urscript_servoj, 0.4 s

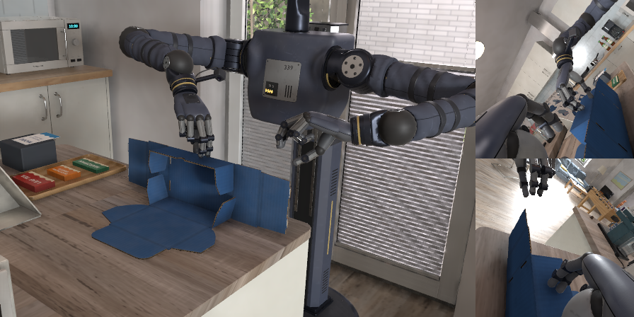R joints 100 26 -98 101 86 -42 18, 523 59 1024, 7 11 -99, 46 88 13, 41, tips 14 19 124, 24 76 125, 7 76 125, -10 41 66, -21 39 59. L joints 21 86 -26 107 164 -46 -98, 478 281 1058, 41 -56 -72, -15 73 -66, 33, tips 15 -23 124, 24 -70 125, 6 -71 125, -10 -41 66, -22 -40 59. Torso joints 677. Base. Camera 1328 833 1379, -73 -60 -32, -64 77 2
servoj([1.7456, 0.4500, -1.7098, 1.7550, 1.4926, -0.7328, 0.3082]) # right
rq_move(145) # right
set_thumb([0.014, 0.019, 0.124]) # right
set_index([0.024, 0.076, 0.125]) # right
set_middle([0.007, 0.076, 0.125]) # right
set_ring([-0.010, 0.041, 0.066]) # right
set_little([-0.021, 0.039, 0.059]) # right
servoj([0.3688, 1.4925, -0.4569, 1.8604, 2.8666, -0.8105, -1.7155]) # left
rq_move(168) # left
set_thumb([0.015, -0.023, 0.124]) # left
set_index([0.024, -0.070, 0.125]) # left
set_middle([0.006, -0.071, 0.125]) # left
set_ring([-0.010, -0.041, 0.066]) # left
set_little([-0.022, -0.040, 0.059]) # left
set_torso([0.677])
set_base([0.000, 0.000, 0.0000])

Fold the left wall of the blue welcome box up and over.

servoj([1.7156, 0.4481, -1.7263, 1.7494, 1.4635, -0.6989, 0.3151]) # right
rq_move(146) # right
set_thumb([0.020, 0.019, 0.125]) # right
set_index([0.024, 0.075, 0.125]) # right
set_middle([0.007, 0.076, 0.126]) # right
set_ring([-0.010, 0.041, 0.065]) # right
servoj([-0.0968, 1.4426, 0.0058, 1.8763, 2.8328, -0.8298, -1.7359]) # left
set_thumb([0.015, -0.022, 0.124]) # left
set_torso([0.678])
set_base([0.000, 0.000, 0.0001])
